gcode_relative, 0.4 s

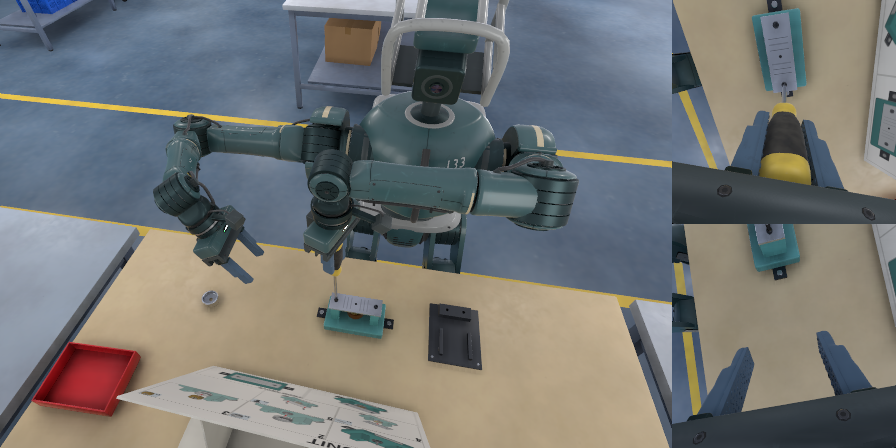R 324 -321 148, 0 51 -86, 100 1 0, 60. L 329 -146 210, -1 1 -100, 93 -36 -1, 29. Base. Camera 758 -59 790, -66 -13 -74, -18 98 -1

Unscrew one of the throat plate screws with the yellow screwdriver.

T2 G91 G1 X1.3 Y0.7 Z0.1 A0.3 B-0.4 C51.1 S0.0
